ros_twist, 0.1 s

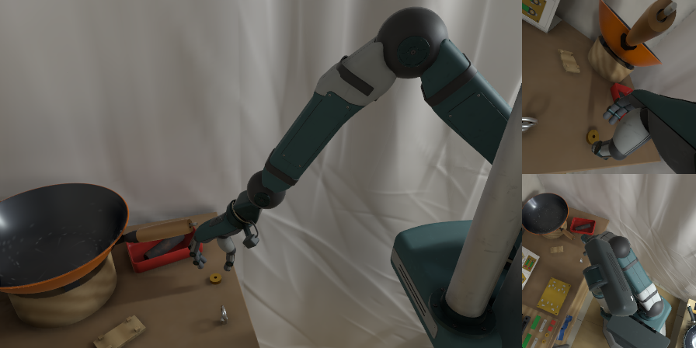R 233 546 835, 0 0 -100, 33 94 0, 44, tips 15 17 124, 24 76 125, 6 77 126. Base. Camera -425 505 1468, 85 -8 -52, -9 -100 1

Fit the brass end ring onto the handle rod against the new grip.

twist: {linear: {x: 0.000, y: 0.006, z: -0.020}, angular: {x: -0.06, y: 0.03, z: 0.03}}
gripper: {position: 0.044}
thumb: {thumb_x: 0.000, thumb_y: 0.000, thumb_z: 0.000}
index: {index_x: 0.000, index_y: 0.000, index_z: 0.000}
middle: {middle_x: 0.000, middle_y: 0.000, middle_z: 0.000}
cmd_vel: {linear: {x: 0.000, y: 0.000}, angular: {z: 0.00}}
